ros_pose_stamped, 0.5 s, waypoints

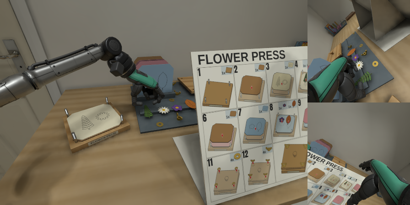R 449 -341 338, 43 0 -90, 90 0 43, 96, tips 15 -12 123, 21 106 124, 4 106 125, -13 107 122, -28 104 102. L 664 15 48, 1 0 -100, -22 98 -1, 20, tips 17 -22 106, 17 -71 108, 6 -44 75, -10 -40 66, -22 -39 59. Base. Head -1 13. Camera 237 -1 320, 86 -1 -52, -1 -100 0
right_pose: {position: {x: 0.4491, y: -0.3412, z: 0.3376}, orientation: {x: 0.691, y: 0.689, z: 0.153, w: 0.155}}
right_gripper: {position: 0.0960}
right_thumb: {thumb_x: 0.0149, thumb_y: -0.0120, thumb_z: 0.1231}
right_index: {index_x: 0.0211, index_y: 0.1056, index_z: 0.1242}
right_middle: {middle_x: 0.0040, middle_y: 0.1063, middle_z: 0.1253}
right_ring: {ring_x: -0.0125, ring_y: 0.1067, ring_z: 0.1216}
right_little: {little_x: -0.0281, little_y: 0.1044, little_z: 0.1022}
left_pose: {position: {x: 0.6639, y: 0.0146, z: 0.0479}, orientation: {x: -0.109, y: 0.994, z: -0.003, w: 0.003}}
left_gripper: {position: 0.0202}
left_thumb: {thumb_x: 0.0165, thumb_y: -0.0223, thumb_z: 0.1061}
left_index: {index_x: 0.0169, index_y: -0.0715, index_z: 0.1078}
left_middle: {middle_x: 0.0057, middle_y: -0.0436, middle_z: 0.0747}
left_ring: {ring_x: -0.0100, ring_y: -0.0403, ring_z: 0.0662}
left_little: {little_x: -0.0216, little_y: -0.0388, little_z: 0.0593}
base: {forward: 0.0000, left: 0.0000, turn_left: 0.000}
head: {pan: -0.013, tilt: 0.225}

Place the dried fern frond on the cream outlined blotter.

right_pose: {position: {x: 0.4494, y: -0.3411, z: 0.3375}, orientation: {x: 0.691, y: 0.689, z: 0.153, w: 0.155}}
left_pose: {position: {x: 0.6664, y: 0.0143, z: 0.0143}, orientation: {x: -0.109, y: 0.994, z: -0.003, w: 0.003}}
left_gripper: {position: 0.0206}
left_thumb: {thumb_x: 0.0166, thumb_y: -0.0222, thumb_z: 0.1062}
left_index: {index_x: 0.0166, index_y: -0.0717, index_z: 0.1076}
left_middle: {middle_x: 0.0057, middle_y: -0.0436, middle_z: 0.0748}
left_ring: {ring_x: -0.0100, ring_y: -0.0403, ring_z: 0.0664}
left_little: {little_x: -0.0214, little_y: -0.0390, little_z: 0.0589}
